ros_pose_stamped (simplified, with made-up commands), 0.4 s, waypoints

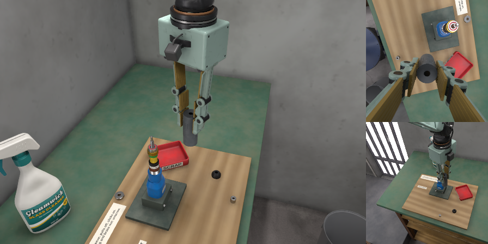R 720 -86 290, 1 1 -100, 93 -36 0, 35. Camera 555 454 727, 25 -74 -62, -95 -32 0
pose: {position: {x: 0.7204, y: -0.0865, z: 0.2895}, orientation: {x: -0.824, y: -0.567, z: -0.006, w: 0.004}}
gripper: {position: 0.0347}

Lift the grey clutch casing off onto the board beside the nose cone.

pose: {position: {x: 0.6639, y: -0.1380, z: 0.2148}, orientation: {x: -0.945, y: -0.328, z: 0.002, w: -0.002}}
gripper: {position: 0.0254}
